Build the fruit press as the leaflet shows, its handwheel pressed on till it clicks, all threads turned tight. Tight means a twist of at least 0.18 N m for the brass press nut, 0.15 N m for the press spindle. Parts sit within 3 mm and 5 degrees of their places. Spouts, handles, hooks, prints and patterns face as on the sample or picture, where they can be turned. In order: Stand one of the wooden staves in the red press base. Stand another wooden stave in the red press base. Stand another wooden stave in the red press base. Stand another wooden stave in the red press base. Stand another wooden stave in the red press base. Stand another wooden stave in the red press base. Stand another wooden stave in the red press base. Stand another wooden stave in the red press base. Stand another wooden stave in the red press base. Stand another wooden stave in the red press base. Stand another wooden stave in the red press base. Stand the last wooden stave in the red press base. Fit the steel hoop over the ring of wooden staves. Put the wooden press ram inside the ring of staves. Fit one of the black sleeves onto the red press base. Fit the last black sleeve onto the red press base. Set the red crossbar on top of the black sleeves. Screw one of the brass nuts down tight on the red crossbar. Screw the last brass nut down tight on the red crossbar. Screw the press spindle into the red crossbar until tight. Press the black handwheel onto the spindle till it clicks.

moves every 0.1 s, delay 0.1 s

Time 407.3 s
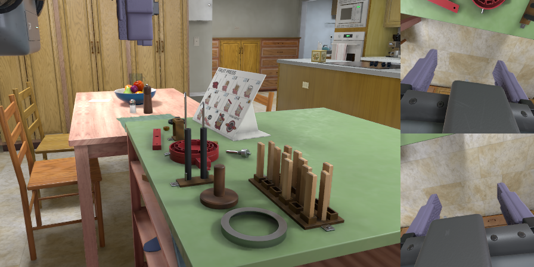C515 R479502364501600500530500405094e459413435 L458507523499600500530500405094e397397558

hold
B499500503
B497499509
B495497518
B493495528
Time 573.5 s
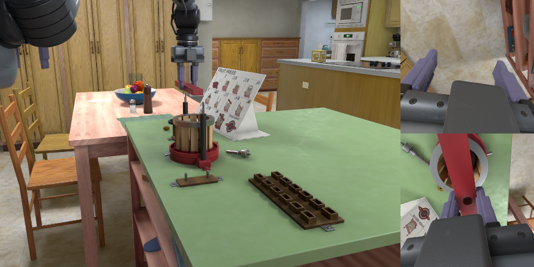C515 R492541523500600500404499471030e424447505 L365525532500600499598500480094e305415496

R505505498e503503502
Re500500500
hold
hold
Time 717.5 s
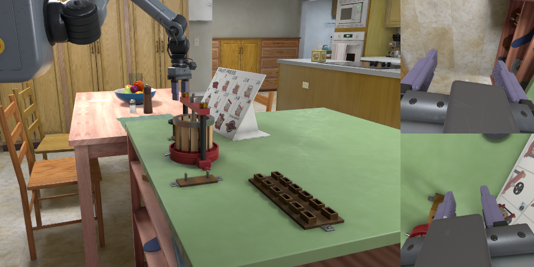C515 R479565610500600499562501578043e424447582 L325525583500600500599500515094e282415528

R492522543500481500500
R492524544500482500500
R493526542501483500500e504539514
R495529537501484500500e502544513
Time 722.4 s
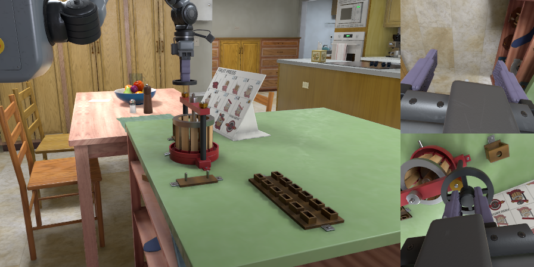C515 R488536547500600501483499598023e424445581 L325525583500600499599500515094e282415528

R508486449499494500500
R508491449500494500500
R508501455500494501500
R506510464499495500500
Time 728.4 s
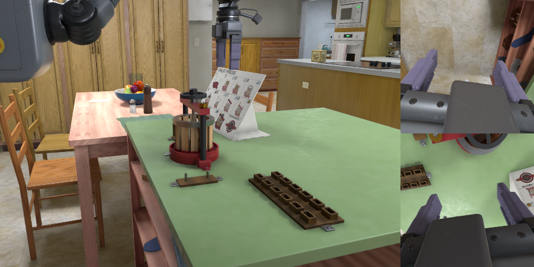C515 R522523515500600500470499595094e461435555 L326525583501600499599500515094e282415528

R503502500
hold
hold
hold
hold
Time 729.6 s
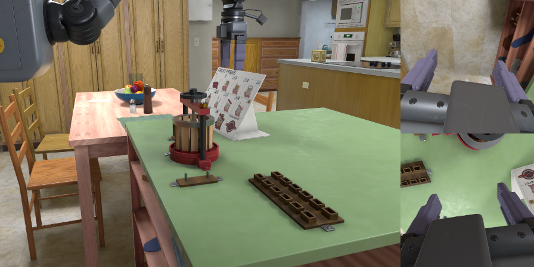C515 R525524515500600500470500595094e463435554 L326525583500600499599500515094e282415528

hold
hold
hold
hold
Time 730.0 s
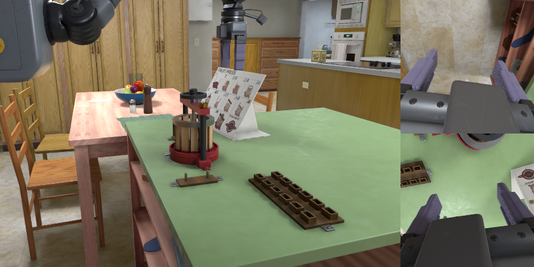C515 R525524515500600500470500595094e463435554 L326525583500600499599500515094e282415528

done
